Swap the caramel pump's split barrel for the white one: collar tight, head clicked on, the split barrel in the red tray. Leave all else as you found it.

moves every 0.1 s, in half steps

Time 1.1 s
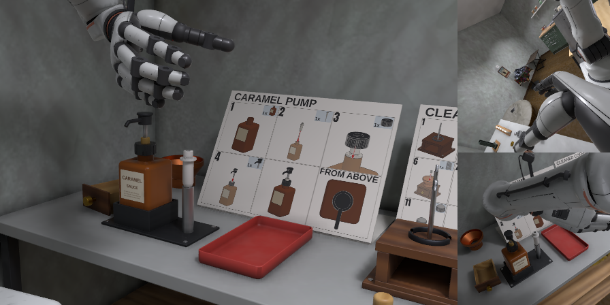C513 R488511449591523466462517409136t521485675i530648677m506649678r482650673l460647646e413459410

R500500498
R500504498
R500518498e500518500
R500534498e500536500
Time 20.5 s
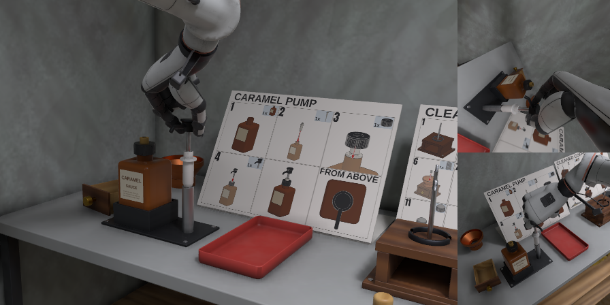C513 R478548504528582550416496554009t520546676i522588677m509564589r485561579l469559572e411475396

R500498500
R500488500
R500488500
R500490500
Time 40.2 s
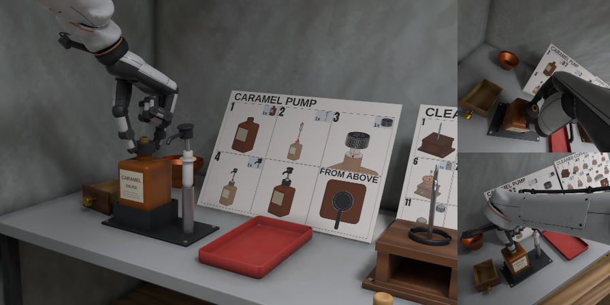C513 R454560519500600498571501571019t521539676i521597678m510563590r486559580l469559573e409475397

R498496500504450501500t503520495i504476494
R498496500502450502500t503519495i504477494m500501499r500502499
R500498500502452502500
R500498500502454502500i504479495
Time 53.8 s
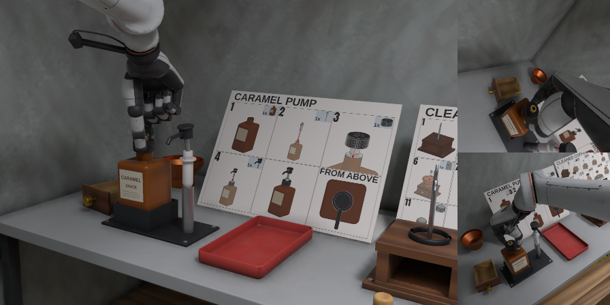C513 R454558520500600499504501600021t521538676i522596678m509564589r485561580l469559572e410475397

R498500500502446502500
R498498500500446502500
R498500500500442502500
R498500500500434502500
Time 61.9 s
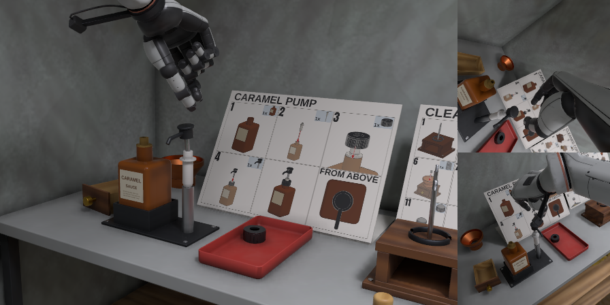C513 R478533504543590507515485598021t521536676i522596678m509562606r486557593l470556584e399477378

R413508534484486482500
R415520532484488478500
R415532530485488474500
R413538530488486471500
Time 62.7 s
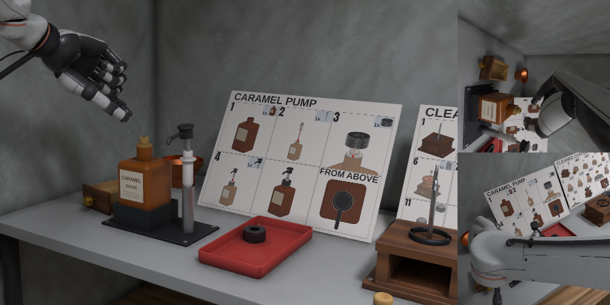C513 R443544517576565505493500600022t521536676i522596678m509562606r486558593l470556584e409476381

R472518508501490488500
R491506502
hold
hold
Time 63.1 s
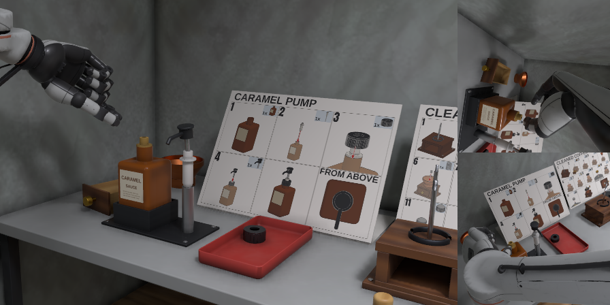C513 R439546518580560508489500599022t521536676i522596678m509562606r486558593l470556584e410476382

hold
hold
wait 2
R502500498
R504500499
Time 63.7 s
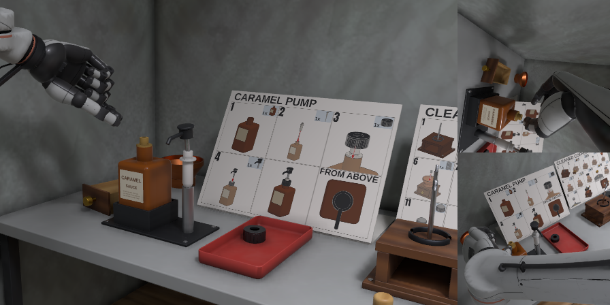C513 R439546518579560508489500599022t521536676i522596678m509562606r486558593l470556584e409476382

hold
hold
hold
R517512498
R533524499
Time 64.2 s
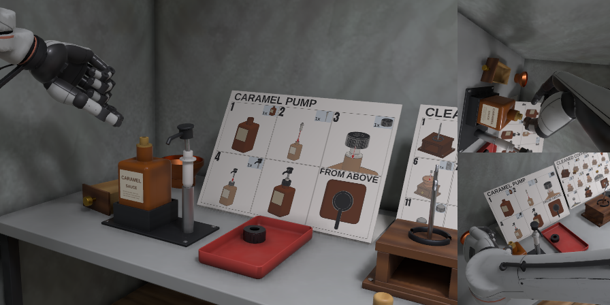C513 R441547518579560508489501599022t521536676i522596678m509562606r486558593l470556584e409476382

R545532500
R547532500
R544532497
R535526498
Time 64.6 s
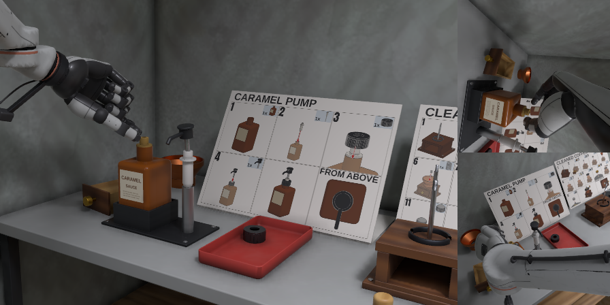C513 R450555519579561508489501599022t521536676i522596678m509562606r486558593l470556584e408475384

R521514499
hold
R500498498
Rt500502500i500498500
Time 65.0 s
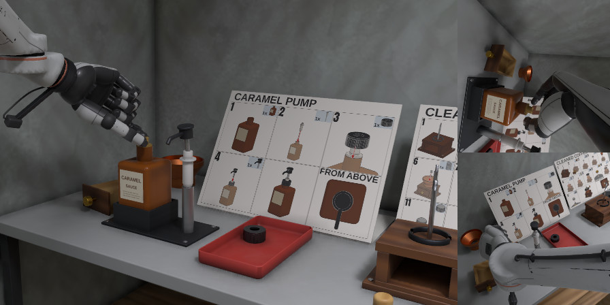C513 R453557519579560508489500599022t521536676i522596678m509562606r486558593l470556584e408475385

Rt500508500i500492500
Rt500511500i501489500
Rt500510500i501488500
Rt500509500i500495500
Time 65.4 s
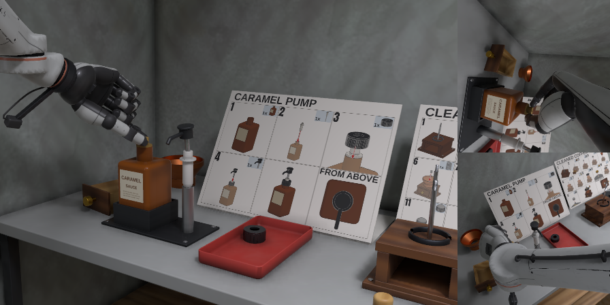C513 R453556519579560508489500599006t522546676i522586678m509562605r486558593l470556584e408475385

Rt500502501i499500500
R500500498t500499500
Rt500501499i501493498m500500499
Rt501506497i502489497m500500496r500500496l501500497
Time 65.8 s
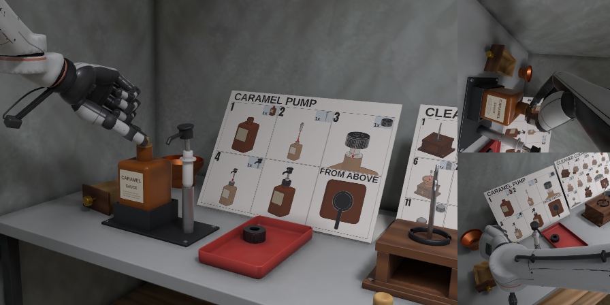C513 R453556519579560508489500599003t522549676i522585678m509562605r486558593l470556584e408475385

Rt501510497i502487496m500499495l501501496
Rm500500495r500500496
Rm500500495r500500496l501501496
Rm500500496r500500496
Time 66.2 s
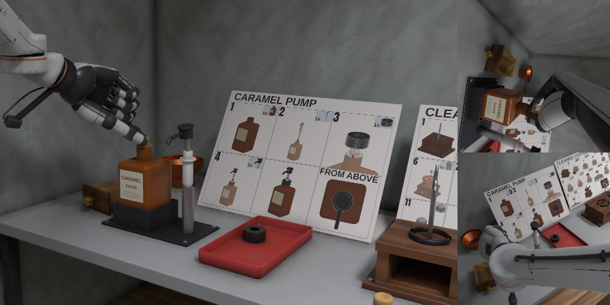C513 R453557519579560509489500599001t522550676i522583678m509562599r486558588l470557580e408475385

Rm500500496r500501496l500501497
Rm500500496r500501496l500501497
R500496498m500500496r500501496l500501497
R500476498m500500496r499501496l500501497
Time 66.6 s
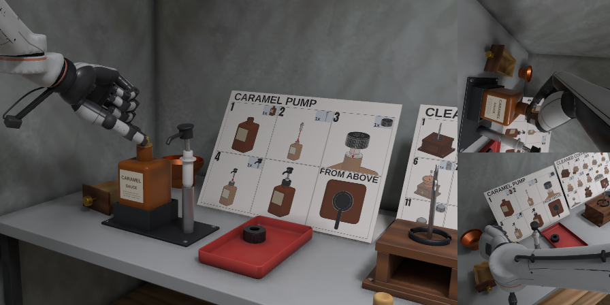C513 R453556519579560508489500599001t522550676i522583678m509562594r486558583l470558575e408475385

R502452498t500508498m500500496l500501497
R500430498502500500500m500501497r499502498
R500418498
R500400498
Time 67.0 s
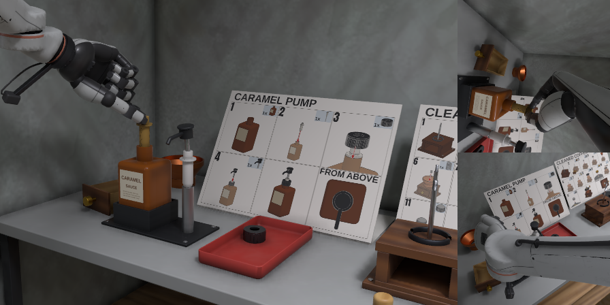C513 R452543519579560509489500599001t521549676i523581677m510563590r486560580l469559572e408476380

R502384498
R502378498502502498500t501510497m500501499r500501499
R505384497504502499500
R514394491512506503500
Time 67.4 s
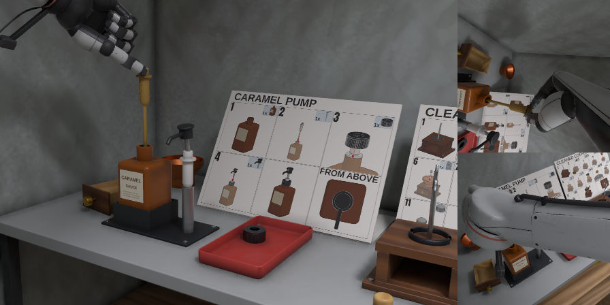C513 R453521518579560510489499599002t521549676i523581677m510564589r486561579l469559572e408477376

R528410486521514507500
R541434483533526520500
R552454479541536530500
R563468475544542534500
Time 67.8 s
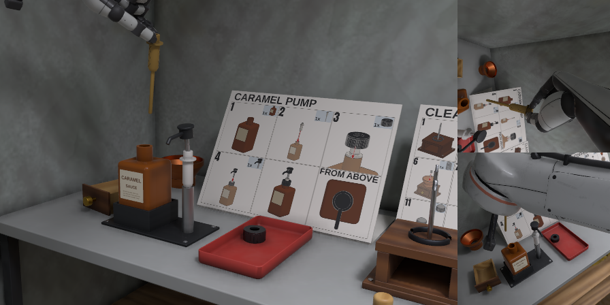C513 R459504516574567511505480598002t521550676i523582677m510565589r486561579l469559572e406477373

R568472470544544532500
R571482465542546532500
R572496461542546532500
R571512458542546530500
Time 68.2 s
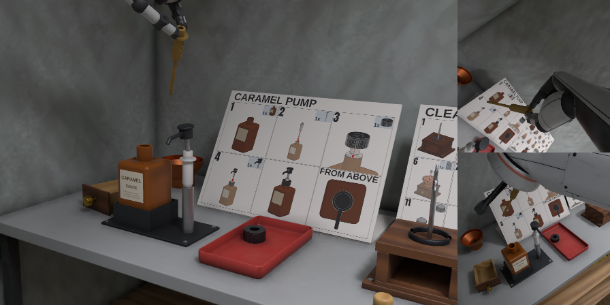C513 R472500509557581513543457579002t521550676i523582677m510565589r486561579l469559572e403478372

R563526457541546530500
R557540455542548530500
R554550453542550530500
R552564450539550529500
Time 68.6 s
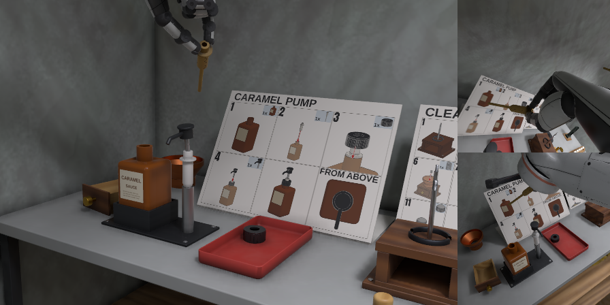C513 R485507500542588523576452543002t521550676i523582677m510565589r486561579l469559572e399478371

R553574446537550529500
R553580444539552527500
R551580446539554525500
R546582449538554523500
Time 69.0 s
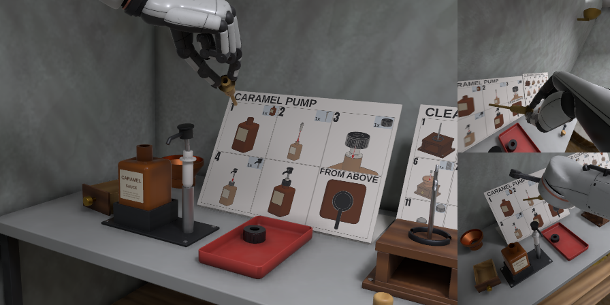C513 R495522490534587536594465497002t521550676i523582677m510565589r486561579l469559572e396479371

R539584453536552520500
R530586458533548518500t502510498i501491498
R523590460525544516500
R517604463513538515500
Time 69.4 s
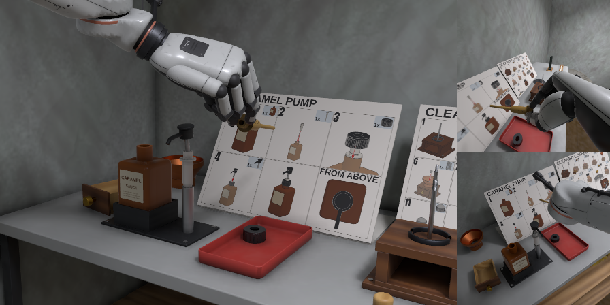C513 R504542480537580547587488452001t522550676i522582678m510564589r486561579l469559572e397478375

R510620465505532515500t502510497i502488497
R500620473501526513500
R493614478499524512500
R491588484498518510500
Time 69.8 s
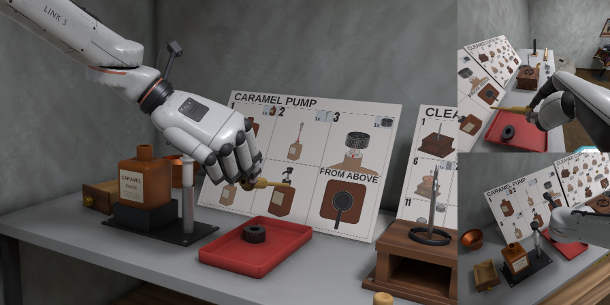C513 R504567473538583542576498435001t522550676i523582679m510564589r486561579l469559572e403476385

R492562488498512508500
R495530493
R498510498500502502500i501490496
Ri501489496
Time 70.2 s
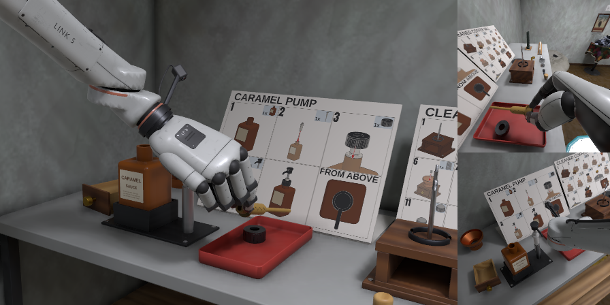C513 R503576472538584539572500430001t522550676i523581679m510564589r486561579l469559572e405475389

Rt501507498i501492498
R500498498t501505499i501495499m500499501r500500501l500500501
Rm500499503r500500502l501499502
R500510500r500499503l501499502
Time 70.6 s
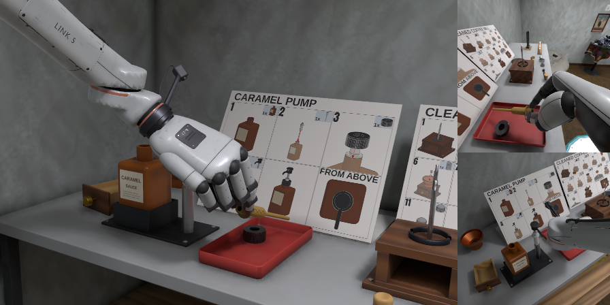C513 R503576471538584539572500430001t522550676i523582679m510563590r486561581l469559573e405475390

R500532500m499499503l501499502
R500550500
R500556500t500504499m500500502r500500501l501499502
R500552500500500500500t500505499
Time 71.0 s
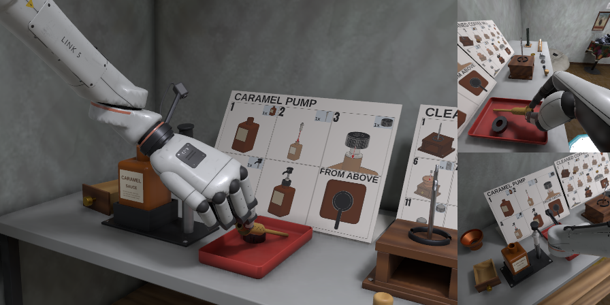C513 R504585472538584539572500430001t522550677i523582679m509563593r486560583l469558575e409475395

R498548498i501493498
R498540498t501507498m500500499r500500499l500501499
R498534498t501508498i501491498m500500498r499501498l500501498
R498524500i501492498m500500497l500501498
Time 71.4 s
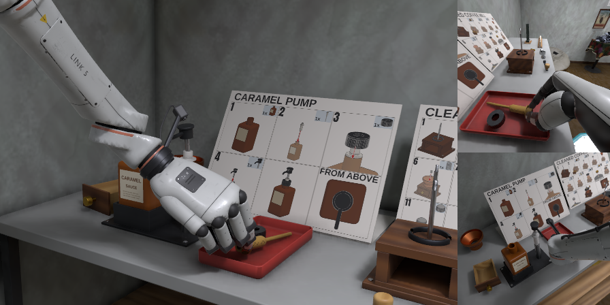C513 R504595471538584539572500430001t522550677i523582679m509563593r486560583l469558575e412475401

R500510500t501506498
Rt501505499i501494498m500500501l501500500
Rt500504499i500495498m500500503r500499502l501499502
Rt500504499i500496499m500499504r500499503l501499503
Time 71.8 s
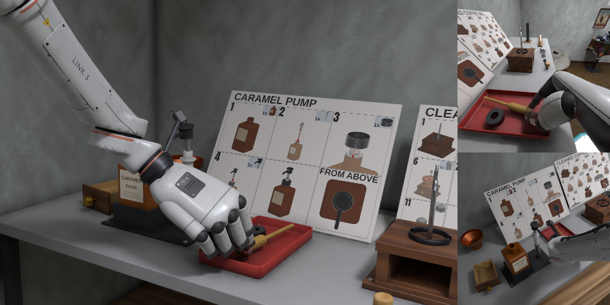C513 R503596472538584539572500430001t523549677i523581679m510563593r485560582l469558575e413476402

Rt500502499i500498499m500500501r500500501l500500501
R500498500t500501500i501500500m500500497r500501498l500501498
Rt500499500i500501500m500500497
Rt500499500i500502500m500500498
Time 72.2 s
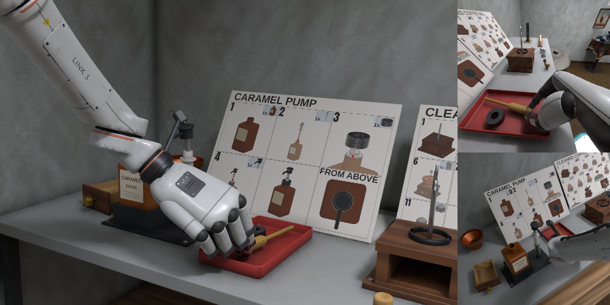C513 R503596472538584539572500430002t522548677i523582679m510563592r486560582l469559574e413476402

R500498498t500498500
Rt500497500i500503500
R500488498t500495500i499506500m500500501r500500501l500500501
R500470500t500491500i499511500m500499507r500498506l500499502
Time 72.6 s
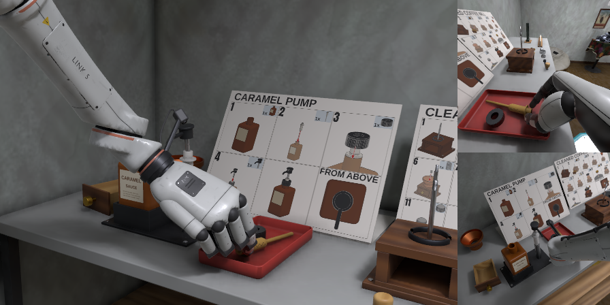C513 R504595471537584539572500430007t522545677i523584679m510563592r486560582l469559574e412475401

R500452500t500487500i499514500m499500506r500498506l502496505
R500442500t499486500i499514500m499500504r500501505l501497505
R500442498t499492500m499500503r500500503l501500503
R500450500m500500503r500500503l501500502
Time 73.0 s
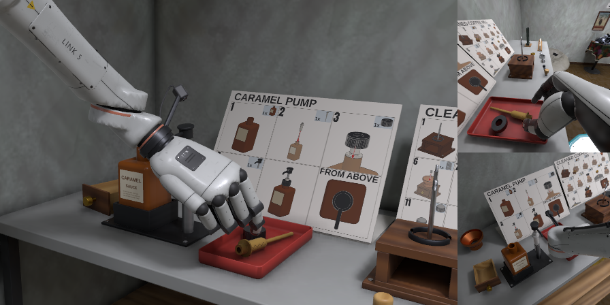C513 R503583472537584539572500430031t521530677i521602679m509562599r486559589l469555580e408475394

R500470498m500500503l501500502
R500488500m500500503r500499502l500500503
Rm500500503r500499502l500500503
Rm500500503r500499502
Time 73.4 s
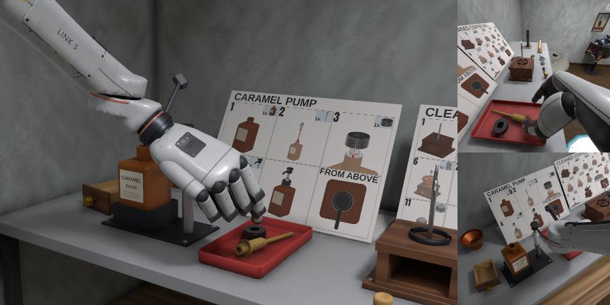C513 R503579471537584539572500430032t521529677i521604679m509562603r486558592l469555583e407475391

Rm500500503
hold
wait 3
Rt500499500i500502500m500500501
Rt500490502i501513502m499501517
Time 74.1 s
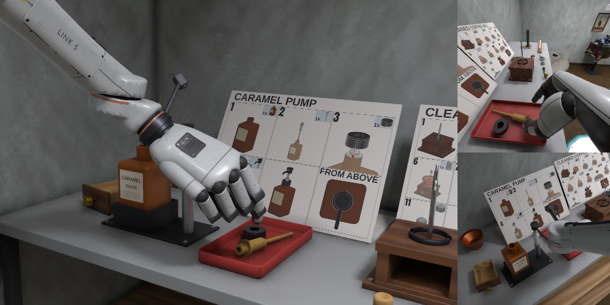C513 R503579472537584539572500430034t521528677i522606679m509561607r486557593l470555584e407475391

Rt500474502i504524502m498514545
Rt500464499i508535499m498555564
Rt500469497i510529497m500581549
Rt500482496i508517496m502556522
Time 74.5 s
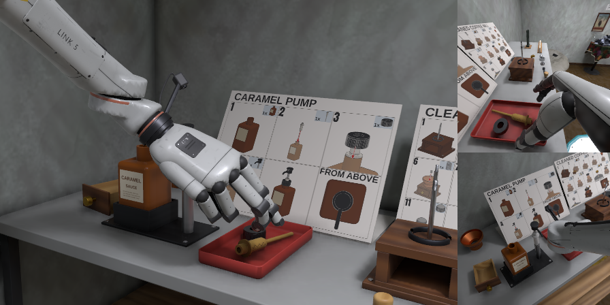C513 R503579472537584539572500430116t521492677i530643679m507616676r486557593l470555584e407475391

Rm502531501
Ri501503499m501513499
hold
hold
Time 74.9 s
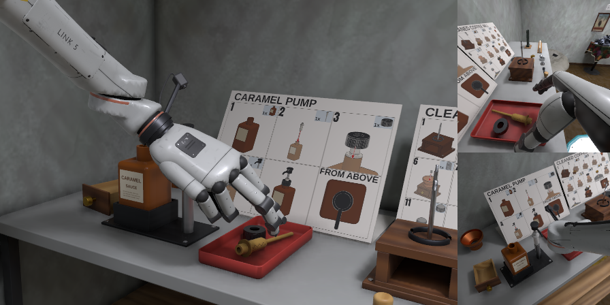C513 R503579472537584539572500430136t521484675i533647678m509649678r486557593l470555584e407475391

hold
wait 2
R500488500493496503500t500511502i500495501m500494500
R502478502487490505500t500517502i500489501m500489500
R502474502484488507500t500515501m500488500
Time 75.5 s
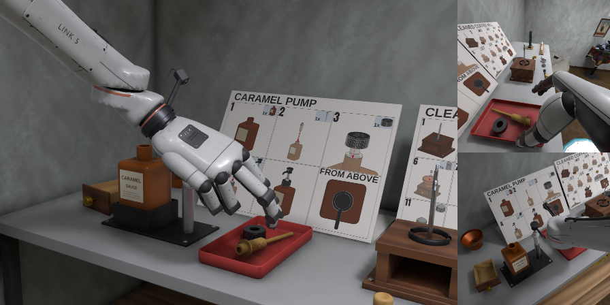C513 R503577472533588535575498434118t521498677i533636680m509640678r486557593l470555584e406475391

R504474501484488509500t500510500i500496498m500488500
R504472501482488508500t500510500i500494499m500488500
R503472503482486508500t500512500i500491500m500488500
R502474502484486509500t500511500i500490500m500488500
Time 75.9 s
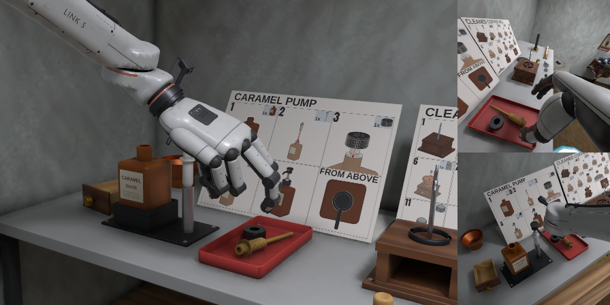C513 R503572472526593527581495441096t521510677i533629679m509626678r486557593l470555584e406475391

R504474501485486511500t500509500i500490500m500488500
R504474501485486511500t500508500i500490500m500488500
R503472503485486511500t500508500i500490500m500488500
R503472503485484511500t500508500i500489500m500489500
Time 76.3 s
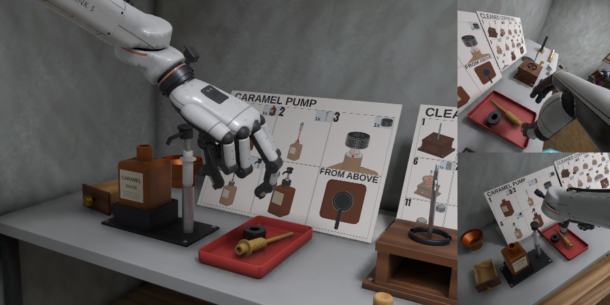C513 R503566472514598517588496452066t521523677i533614679m508608678r486557593l470555584e407475392

R504474501485484511500t500508500i500488500m500495500
R504474501487482511500t500502500i500494500m500497500
R503474503489482512500t500503500i500496500
R504472501489482512500t500503499i500497499m500497499
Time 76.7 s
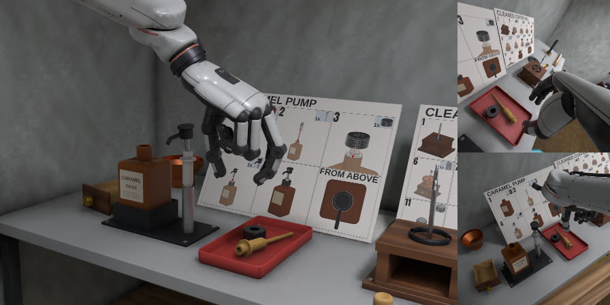C513 R504560472503600508593500464054t521529677i533604679m508604678r486557593l470555584e408475393

R504474501489482514500t500502500i500498500m501499500
R504474501489480514500
R503476503489480512500m500501500
R502476502491480512500
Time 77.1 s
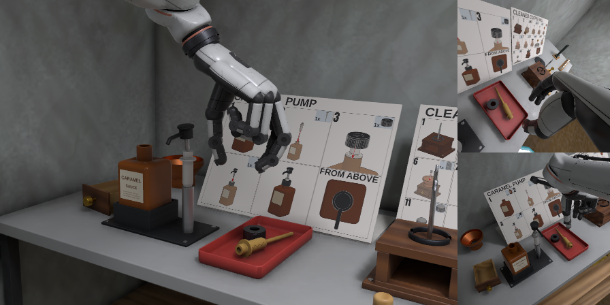C513 R504555472492600499597508479052t521530677i533603679m509603678r486557593l470555584e410475396

R502476502491478512500
R502476502491476512500
R502476502493476513500
R501480504493476513500
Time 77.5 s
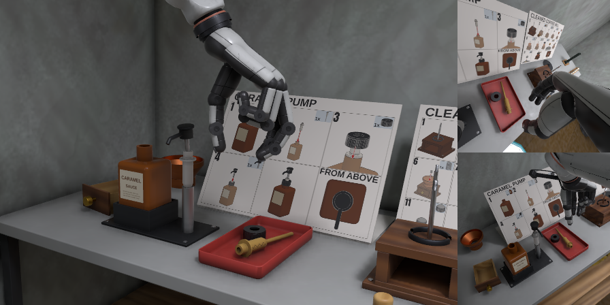C513 R503550473483598491599517496052t521530677i533603679m509603678r486557593l470555584e412475398

R499480504493476513500
R499480506493474513500
R497482505495472513500
R497484505497470514500
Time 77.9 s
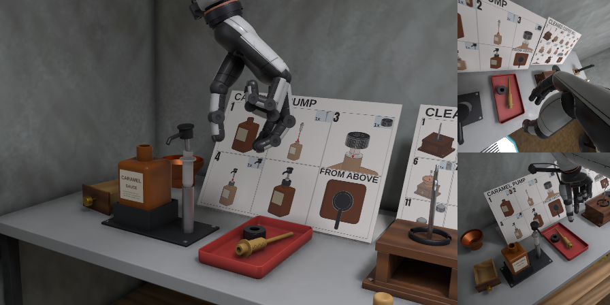C513 R503546474476595482595527515052t521530677i533603679m509603678r486557593l470555584e415476401

R497482505497470512500
R496482507495470511500
R494484509497470512500
R492486508499468512500
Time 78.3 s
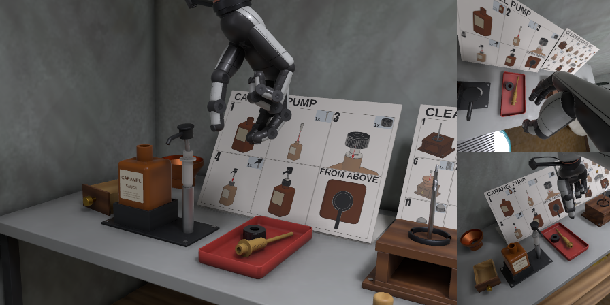C513 R501542475473593473586535536052t521530677i533603679m509603678r486557593l470555584e418476403

R492486508500466510500
R492486510500466510500
R489486512500464510500
R484484517501454513500
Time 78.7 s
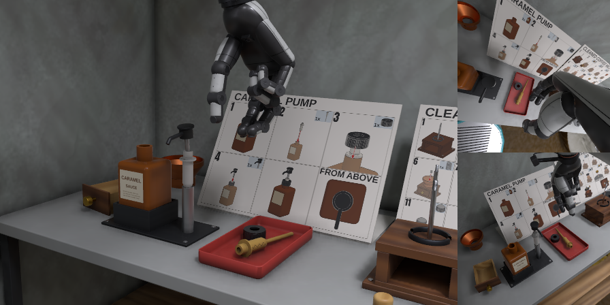C513 R499539477475590465570542558052t521530677i533603679m509603678r486557593l470555584e421477406

R479480522503442515500
R473482527505434513500
R471486528507432514500
R467488529509430514500
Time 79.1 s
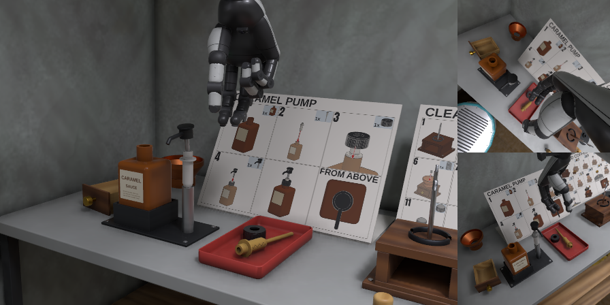C513 R494536483486590459528544585052t521530677i533603679m509603678r486557593l470555584e425478409

R466492531511430513500
R464494533516428512500
R462496532518428512500
R462496531522430511500
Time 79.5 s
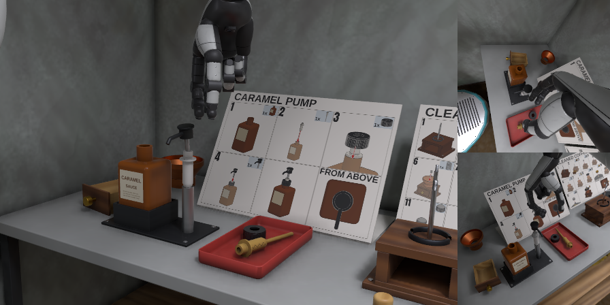C513 R487535491500594466475533591052t521530677i533603679m509603678r486557593l470555584e428479413

R463496529524430510500
R465496529529432509500
R465496527531434509500
R473500521531440509500
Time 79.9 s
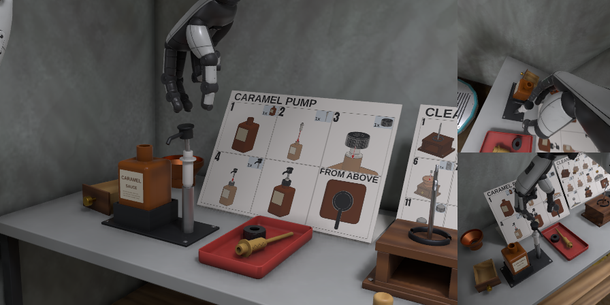C513 R481534498508599486435515574052t521530677i533603679m509603678r486557593l470555584e429480414

R478506516531448509500
R482522514523466507500
R486538515511482505500
R491556512
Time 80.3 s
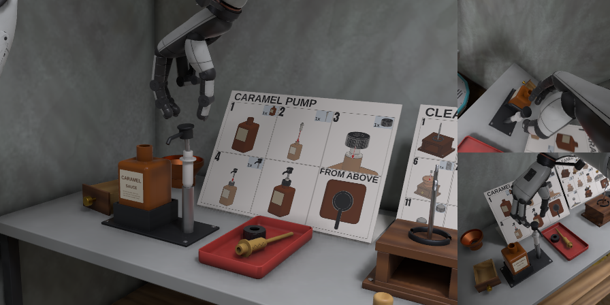C513 R477540504505600506416501554052t521530677i533603679m509603678r486557593l470555584e431481415

R498566508502500502500t500504499i500496499m500498500
R503564505t500506499i500493499m500496500
R503558503t500505500m500496500
R502550502t500503500i500496500m500496500
